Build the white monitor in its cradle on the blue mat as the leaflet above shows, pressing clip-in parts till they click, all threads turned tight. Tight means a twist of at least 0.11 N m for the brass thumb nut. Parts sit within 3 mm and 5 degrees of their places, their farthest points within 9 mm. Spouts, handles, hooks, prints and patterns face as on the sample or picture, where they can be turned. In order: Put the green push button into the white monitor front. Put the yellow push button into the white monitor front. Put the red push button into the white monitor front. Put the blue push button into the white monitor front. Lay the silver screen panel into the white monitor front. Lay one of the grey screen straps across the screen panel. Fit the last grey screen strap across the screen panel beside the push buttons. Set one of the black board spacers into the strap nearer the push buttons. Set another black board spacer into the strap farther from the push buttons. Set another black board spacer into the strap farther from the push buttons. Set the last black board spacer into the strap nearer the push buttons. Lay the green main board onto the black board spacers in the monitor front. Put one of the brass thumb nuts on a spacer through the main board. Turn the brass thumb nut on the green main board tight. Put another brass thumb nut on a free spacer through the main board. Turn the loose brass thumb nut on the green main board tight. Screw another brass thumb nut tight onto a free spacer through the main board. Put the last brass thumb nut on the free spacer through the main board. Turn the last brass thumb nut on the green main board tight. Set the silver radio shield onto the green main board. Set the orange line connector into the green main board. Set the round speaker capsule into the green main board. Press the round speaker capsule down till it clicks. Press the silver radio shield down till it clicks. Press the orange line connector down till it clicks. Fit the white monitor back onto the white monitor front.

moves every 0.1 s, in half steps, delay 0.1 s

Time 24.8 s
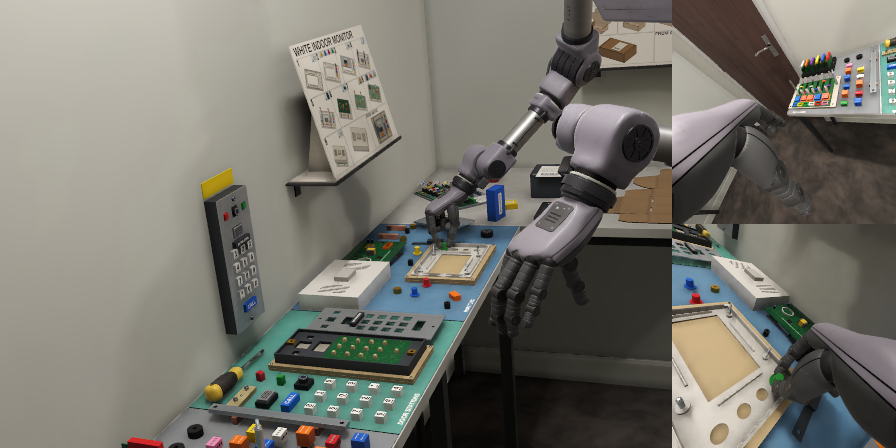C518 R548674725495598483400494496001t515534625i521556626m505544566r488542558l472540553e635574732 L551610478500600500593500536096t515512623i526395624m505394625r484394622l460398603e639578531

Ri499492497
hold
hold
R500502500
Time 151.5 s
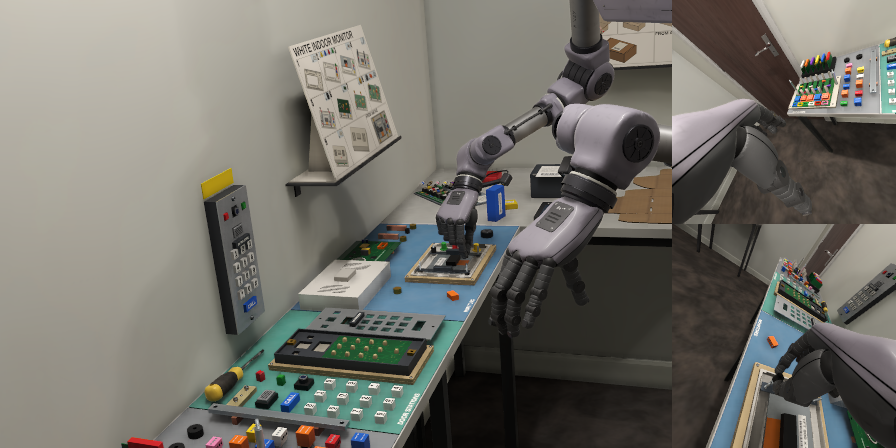C518 R555666680499600496439496421000t515536624i521558625m505544565r488541559l473539553e638581719 L551610478500600500593500536096t515512623i526395624m505394625r484394622l460398603e639578530

R500504500
hold
hold
Rt502506499i499494498r500501499l500501499
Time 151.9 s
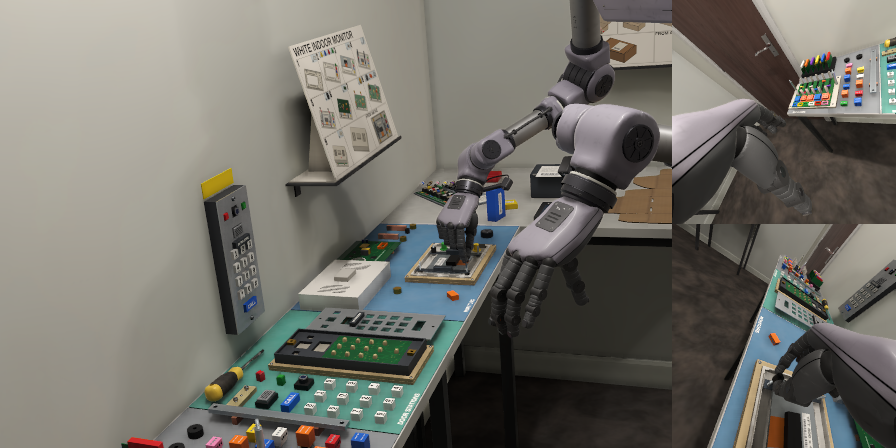C518 R555667680498600496439496421000t515536624i521558625m505544565r488541559l473539553e638581719 L551610478500600500593500536096t515512623i526395624m505394625r484394622l460398603e639578530

hold
R500502500
R502506498
R502508498
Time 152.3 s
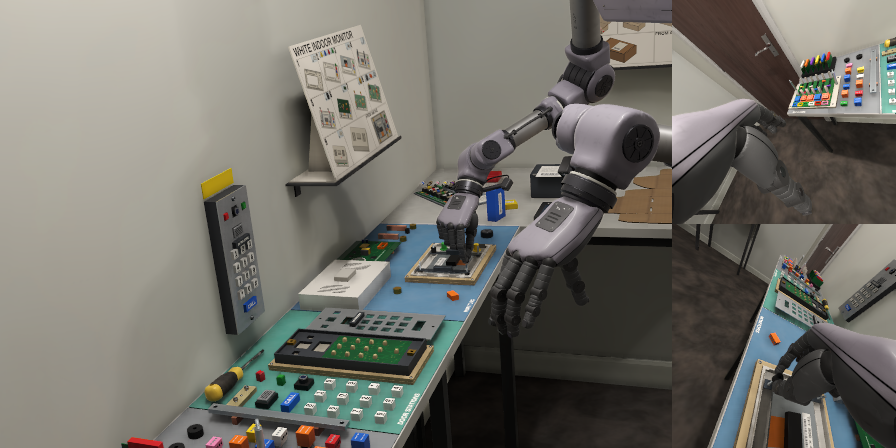C518 R555667680498600496439496421000t515536624i521558625m505544565r488542558l472540553e638582719 L551610478500600500593500536096t515512623i526395624m505394625r484394622l460398603e639578530

R500508500
R498508500t502505498i500495498
R500504500t502503499i500496499m500500501r500499501l500499501
Rt501503499m500500502r500499502
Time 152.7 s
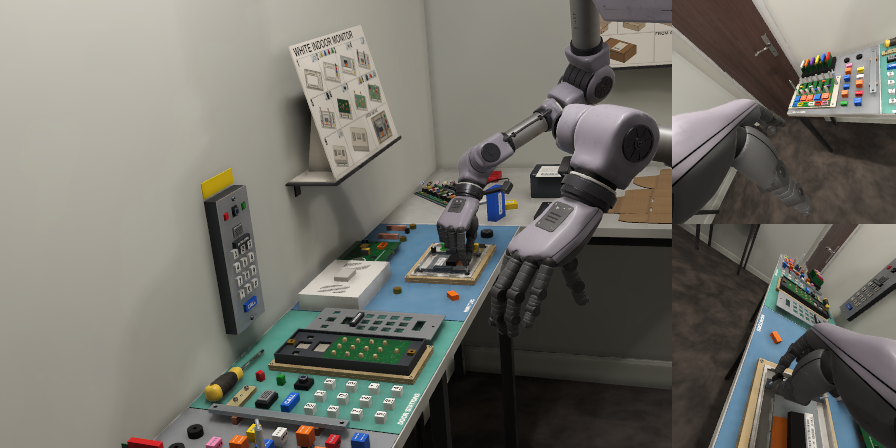C518 R555669680498600496439496421001t516535624i521558625m505544565r488542558l472539553e638582718 L551610478500600500593500536096t515512623i526395624m505394625r484394622l460398603e639578530

Rl500499502
Rm500500502
R500504500
R500512500
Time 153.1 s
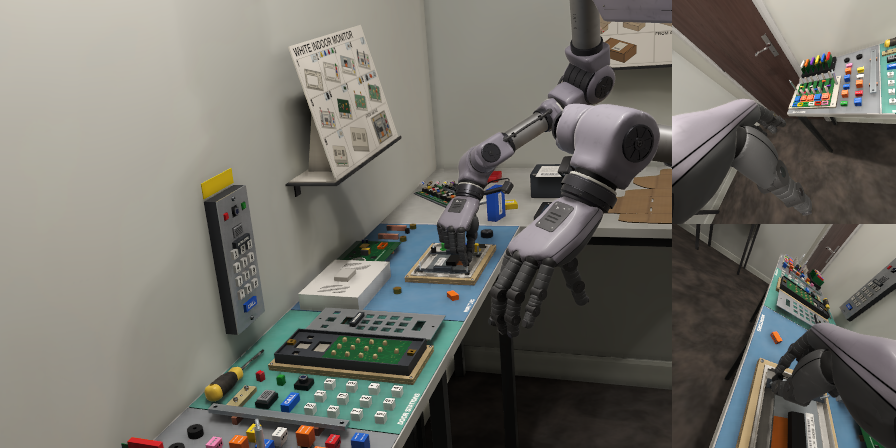C518 R555669680498600496439496421001t516535624i521558626m505544568r488541560l473538555e638582718 L551610478500600500593500536096t515512623i526395624m505394625r484394622l460398603e639578530

R500518500
R500518500
R500512500
R500506500
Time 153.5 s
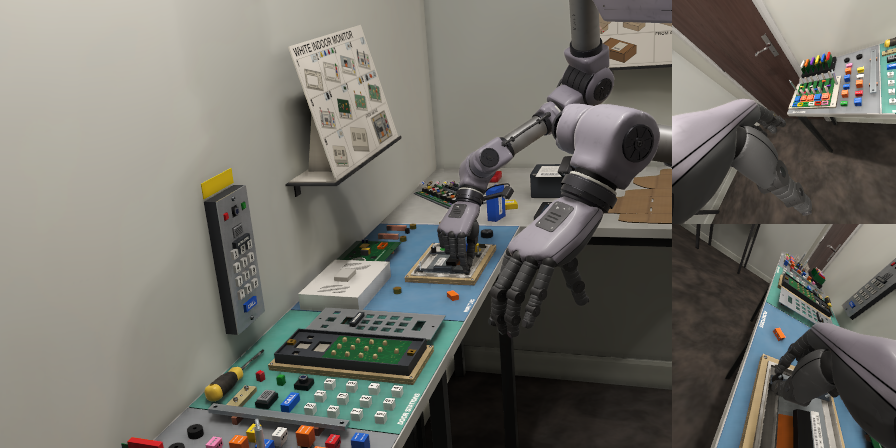C518 R555672680498600496439496421001t516535624i521558626m505544568r488541560l473538555e637583716 L551610478500600500593500536096t515512623i526395624m505394625r484394622l460398603e639578530

hold
R500502500
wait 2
Rt500503499i500497499
R500500500500502500500t500501500i500499500
Rt500499500i500501500
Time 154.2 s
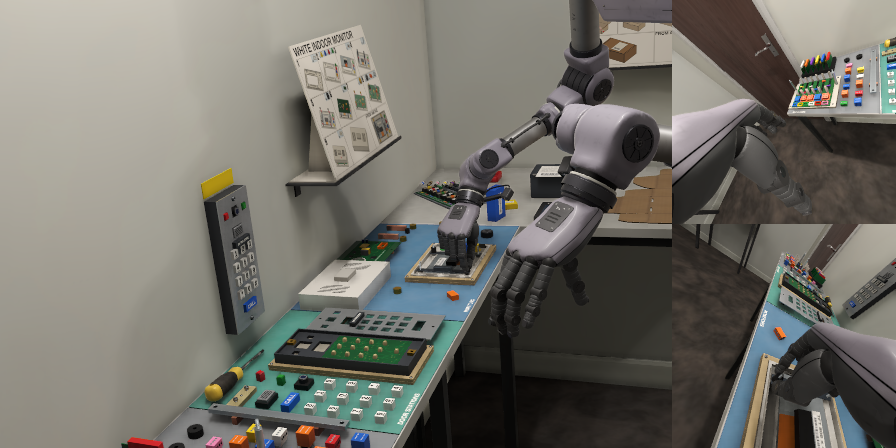C518 R555672680498600496438496421001t516535624i521558626m505544568r488541560l473538555e637583716 L551610478500600500593500536096t515512623i526395624m505394625r484394622l460398603e639578530

hold
Rt500499500i500501500
R500496500t500499500i500501500
R500482500t500497500i500503500
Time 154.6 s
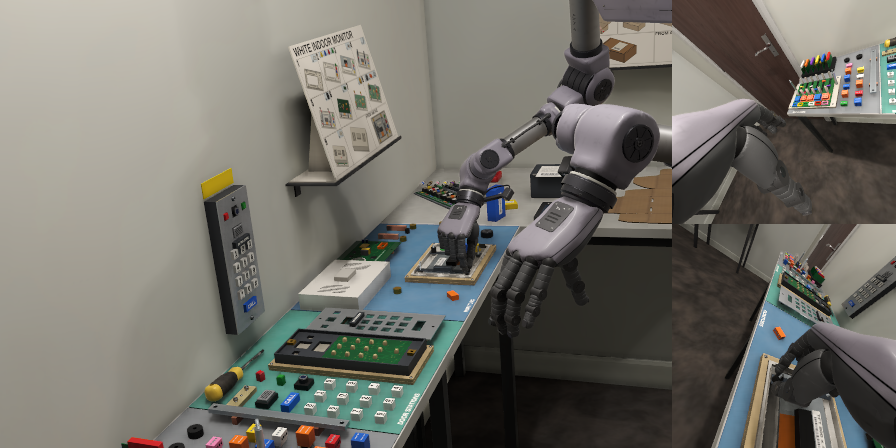C518 R555672680498600496438496422003t516534624i522560626m505544568r488541560l473538555e637583716 L551610478500600500593500536096t515512623i526395624m505394625r484394622l460398603e639578530

R499470506500504500500t500495500i500505500m500500502r500500502l500500501
R490470533500512500500m500500504r500499504l500499503
R484476564500520498500m500500505r500499505l500499504
R476486589500526498500m500500504
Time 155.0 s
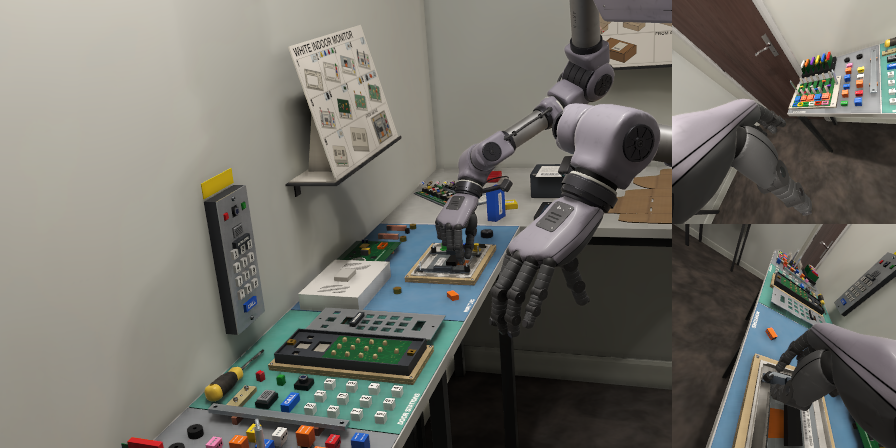C518 R553666686499600496432496427010t515529624i522564626m505544572r489540563l473538557e637579723 L551610478500600500593500536096t515512623i526395624m505394625r484394622l460398603e639578530

R472494602500532500500r500500502l500500502
R471498608502534500500r500500501
R471498608502536498500m500500501r500500501
R470498606502536500500
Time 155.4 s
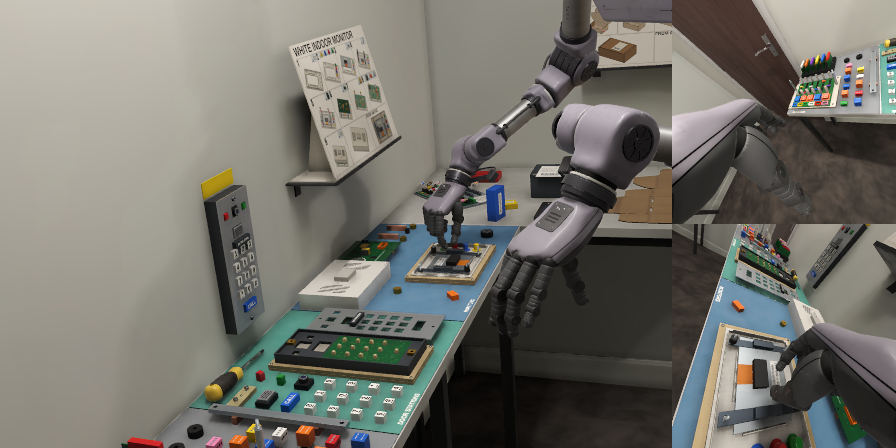C518 R547665709499600496416497446010t515529624i522564626m505544574r489540566l473538559e632571735 L551610478500600500593500536096t515512623i526395624m505394625r484394622l460398603e639578530

R470500606502536500500
R473500608502536500500
R471498608504536500500
R470500606504534498500
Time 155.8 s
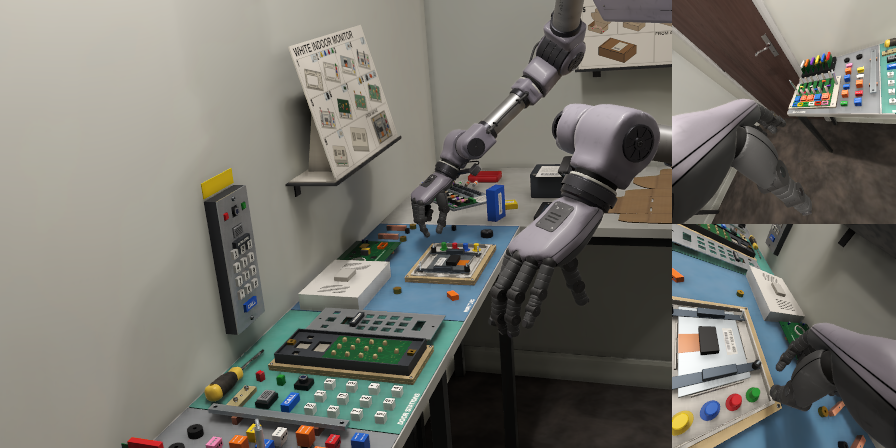C518 R540665732499600498405498469010t515529624i522564626m505544574r489540566l473538559e627566741 L551610478500600500593500536096t515512623i526395624m505394625r484394622l460398603e639578530

R470500606502536498500
R470498606502536500500
R472500606502534500500
R472502602502530500500
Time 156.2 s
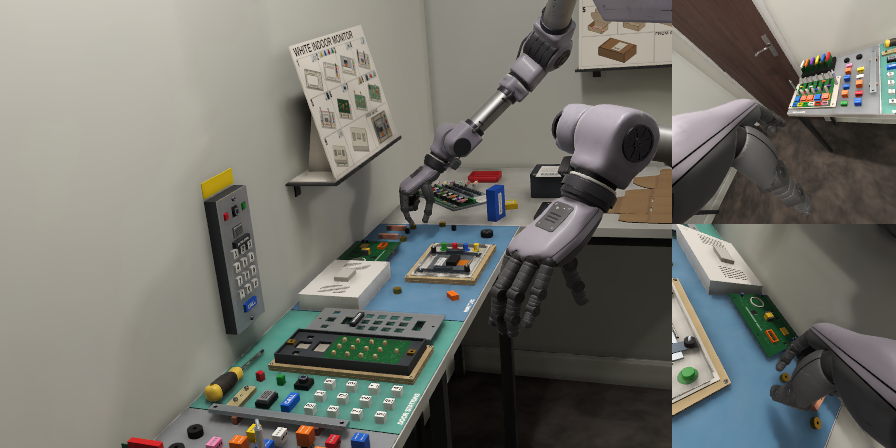C518 R534664754499600498400499495010t515529624i522564626m505544574r489540566l473538559e619564743 L551610478500600500593500536096t515512623i526395624m505394625r484394622l460398603e639578530

R473504596504528500500
R480518569504522498500
R489534540502514498500
R494542517502508500500
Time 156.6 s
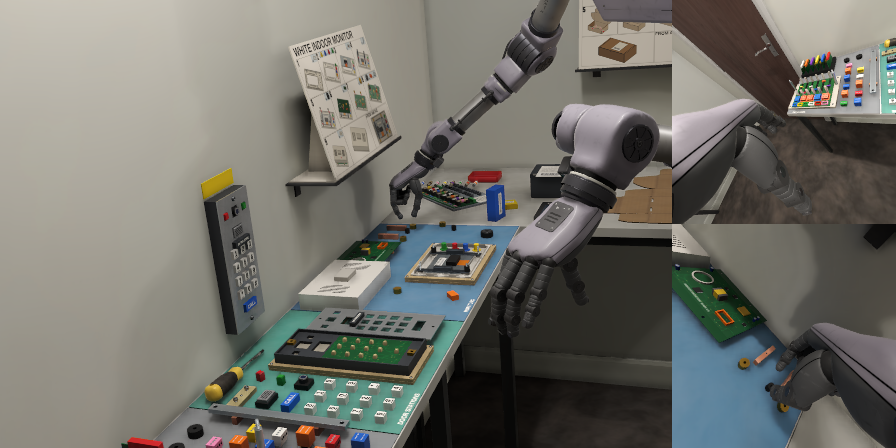C518 R529667770500600499401500511010t515529624i522564626m505544574r489540566l473538559e609567740 L551610478500600500593500536096t515512623i526395624m505394625r484394622l460398603e639578531

R499536506502504500500
R500524500
R500510500
R500502500500500500500
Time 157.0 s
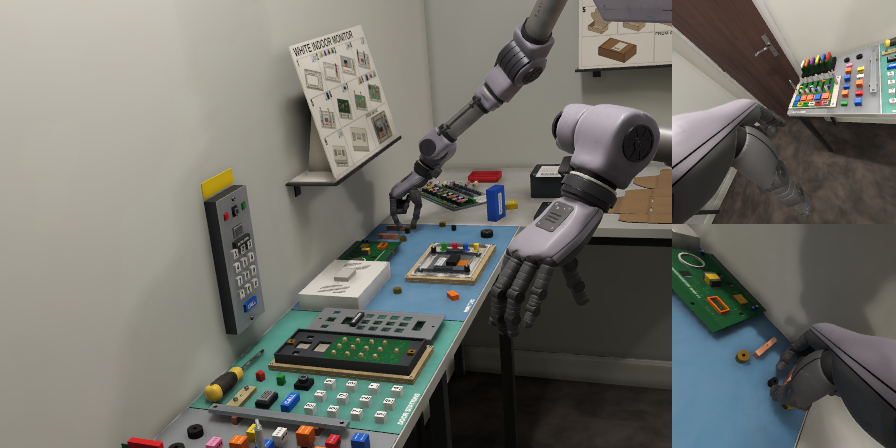C518 R529673771500600500401500513010t515529624i522564626m505544574r489540566l473538559e603570735 L551610478500600500593500536096t515512623i526395624m505394625r484394622l460398603e639578531

hold
hold
R500510500
R500518500
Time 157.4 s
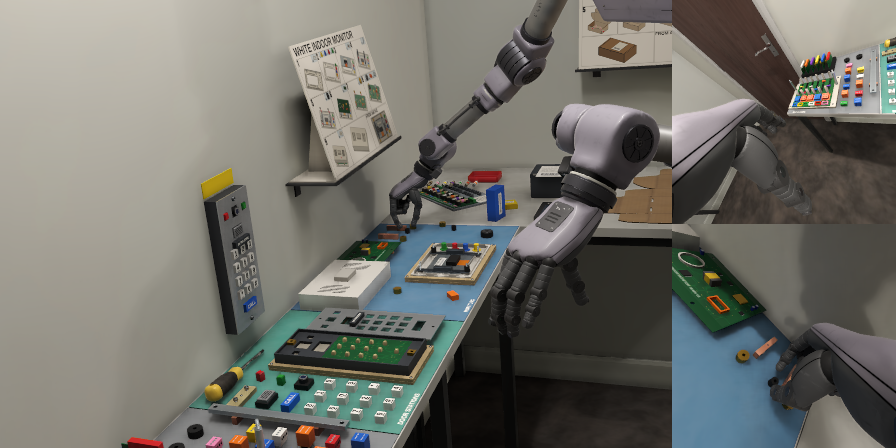C518 R529673771500600500401500513010t515529624i522564626m505544574r489540566l473538559e602570735 L551610478500600500593500536096t515512623i526395624m505394625r484394622l460398603e639578530

R500520500
R500518500
hold
hold
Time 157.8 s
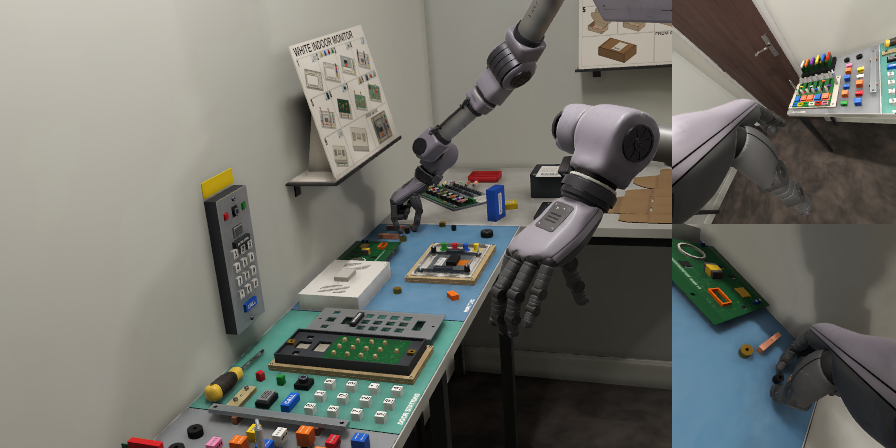C518 R529676771500600500401500513011t515528624i522564626m505544574r489540566l473538559e596570732 L551610478500600500593500536096t515512623i526395624m505394625r484394622l460398603e639578530

hold
Rt500502500i500498500
Rt500505500i500495500
hold
Rt500506500i500493500
Rt499505500i499493499
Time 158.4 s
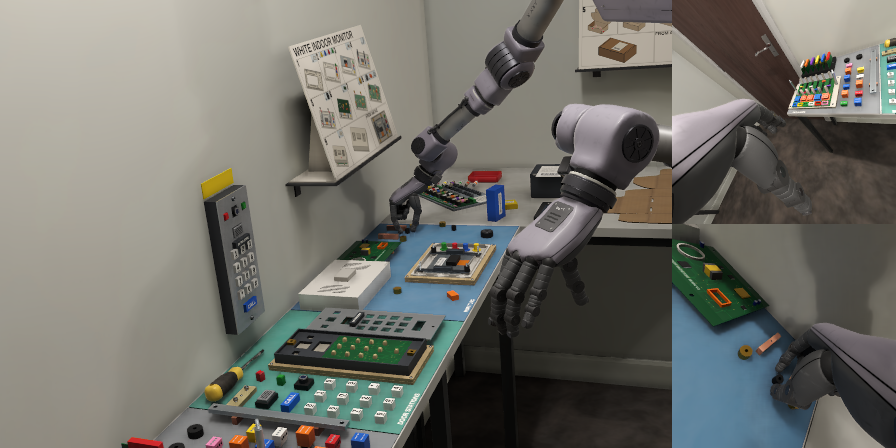C518 R529676771500600500401500513006t515532624i522562626m505544574r489540566l473538559e596570731 L551610478500600500593500536096t515512623i526395624m505394625r484394622l460398603e639578530

Rt499505500i499492499
Rt500505500i499492499
Rt501503499i500494498m500500499
Rt501507497i499492496m500500497r500500497l500500498
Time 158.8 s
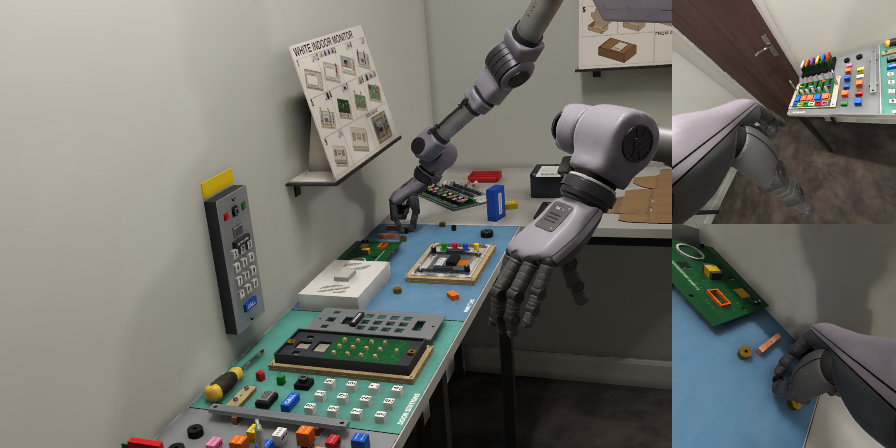C518 R529676771499600500401499513001t514535625i521557627m505544574r489540566l473538559e596570732 L551610478500600500593500536096t515512623i526395624m505394625r484394622l460398603e639578530

hold
R502500500t501509498i499490497m500500497r500500497l500500497
R502488500500498500500m500500497r500500497
R502472496500494500500
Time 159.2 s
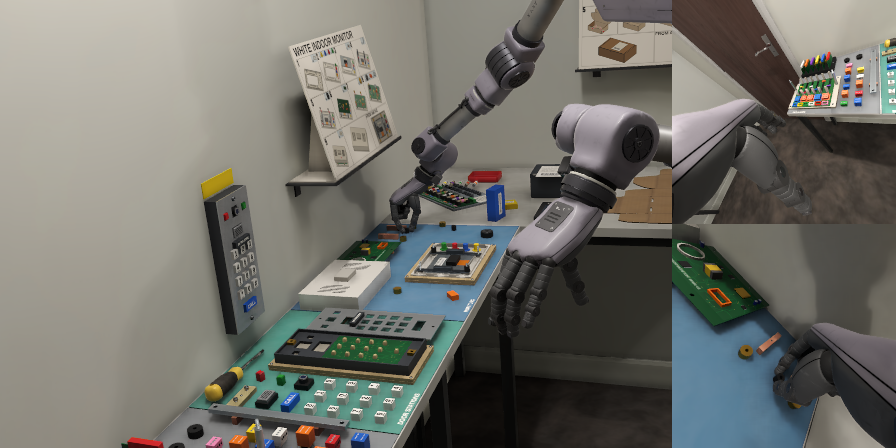C518 R529676771500600500401500513000t514536624i521557626m505544571r489540563l473538557e598570733 L551610478500600500593500536096t515512623i526395624m505394625r484394622l460398603e639578530

R501468474500488500500t503509498m500500497r500500497l500500498
R500470446500482500500
R501478421498474502500m500500497r500501498l500501498
R501484409498468502500
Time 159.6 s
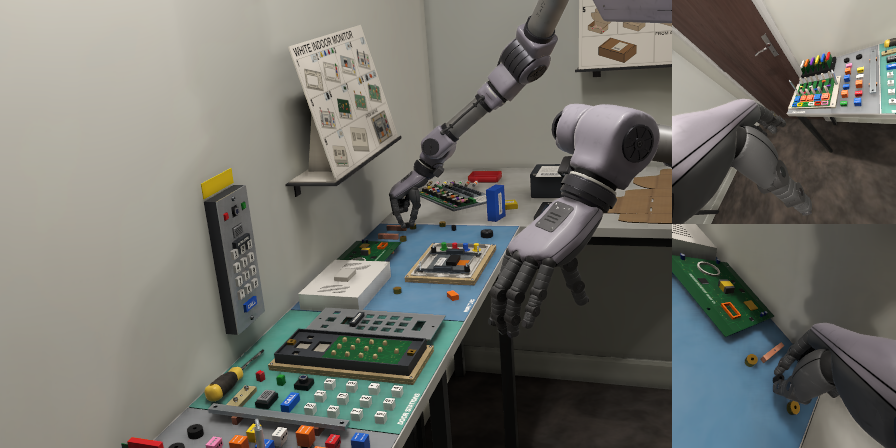C518 R529670763500600500400500503000t514535625i521556626m505544567r489540559l473538555e611569738 L551610478500600500593500536096t515512623i526395624m505394625r484394622l460398603e639578530

R499486405498466502500
R499488405498466502500r500501499l500501499
R501486405498464500500
R501486403498464500500
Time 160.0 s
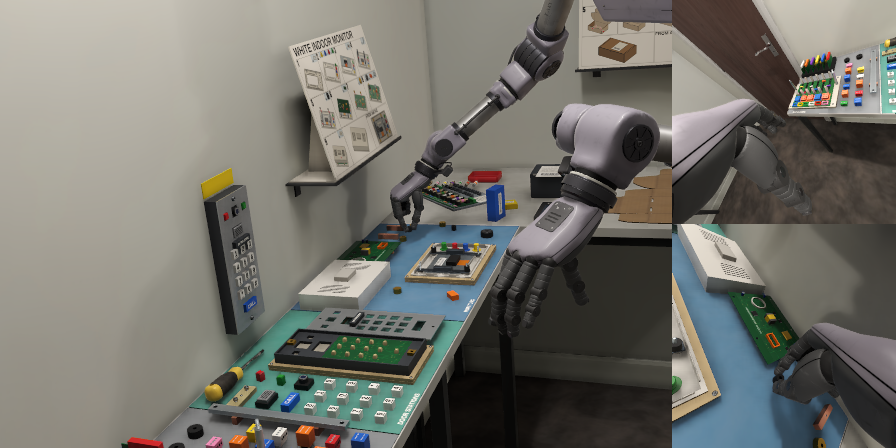C518 R529667743499600499403499478000t514535625i521556626m505544566r488542558l473539553e616569739 L551610478500600500593500536096t515512623i526395624m505394625r484394622l460398603e639578530

R499486403496464502500
R501488403496464502500
R501488405498464500500
R499486403498462500500
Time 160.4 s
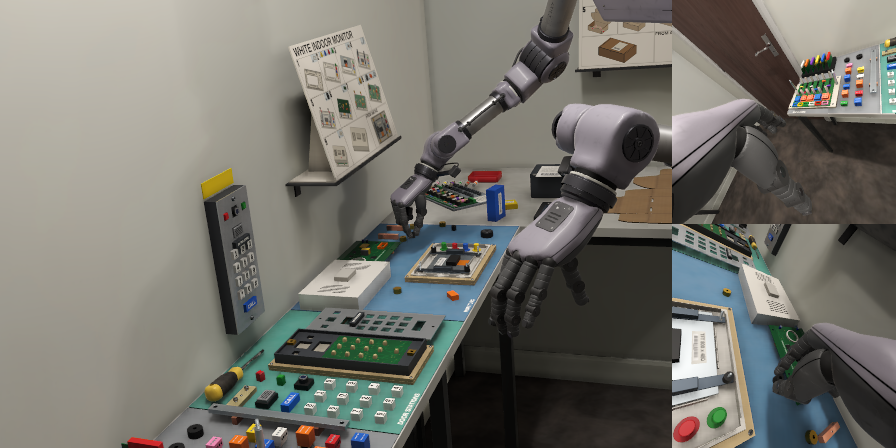C518 R530665722498600498412497453000t514535625i521556626m505544566r488542558l472539553e618571736 L551610478500600500593500536096t515512623i526395624m505394625r484394622l460398603e639578531

R497486404498464500500
R499486405498466500500
R499488407498468500500
R500490419498472500500
